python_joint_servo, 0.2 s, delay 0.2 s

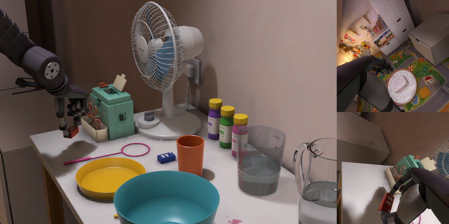R joints -3 49 -52 93 47 6 -26, 534 -590 795, -5 -5 -100, 70 -72 0, 27, tips 15 10 140, 16 65 140, 7 38 65, -9 36 58, -23 35 52. L joints -82 51 -62 95 12 34 25, 593 -53 1063, 0 0 -100, -100 0 0, 114, tips 15 24 137, 21 -109 141, 4 -109 141, -13 -110 136, -28 -111 118. Torso joints 500. Camera -800 -230 1421, 82 -41 -40, -46 -89 -2
right.servo_j([-0.048, 0.851, -0.903, 1.625, 0.818, 0.099, -0.453])
right.gripper.move(0.027)
right.move_thumb(0.015, 0.010, 0.140)
right.move_index(0.016, 0.065, 0.140)
right.move_middle(0.007, 0.038, 0.065)
right.move_ring(-0.009, 0.036, 0.058)
right.move_little(-0.023, 0.035, 0.052)
left.servo_j([-1.430, 0.885, -1.089, 1.658, 0.208, 0.596, 0.429])
left.gripper.move(0.114)
left.move_thumb(0.015, 0.024, 0.137)
left.move_index(0.021, -0.109, 0.141)
left.move_middle(0.004, -0.109, 0.141)
left.move_ring(-0.013, -0.110, 0.136)
left.move_little(-0.028, -0.111, 0.118)
torso.move(0.500)

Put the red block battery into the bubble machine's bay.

right.servo_j([0.016, 0.661, -0.855, 1.544, 0.777, 0.242, -0.706])
right.gripper.move(0.012)
right.move_thumb(0.016, 0.019, 0.139)
right.move_index(0.016, 0.055, 0.138)
right.move_ring(-0.009, 0.035, 0.058)
right.move_little(-0.023, 0.034, 0.053)
left.servo_j([-1.430, 0.886, -1.089, 1.657, 0.208, 0.596, 0.430])
